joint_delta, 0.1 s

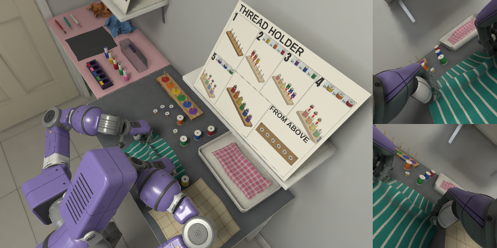R joints 152 14 -83 119 -107 105 -73, 484 49 57, 5 0 -100, 99 -11 5, 0, tips 15 42 123, 20 55 125, 4 54 124, -13 52 121. L joints 128 72 -57 133 75 -88 52, 507 227 53, 5 -1 -100, -99 11 -5, 0, tips 16 -43 123, 21 -56 125, 4 -54 124, -13 -52 121. Torso joints 129. Base. Camera 274 -368 1081, 34 45 -83, 79 -61 0

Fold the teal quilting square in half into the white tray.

R502500503497502500497500t500505498i500496499m500500500r500500500 L506498505499502494500500t501495498i500506498m500501500r500500500 B500500500
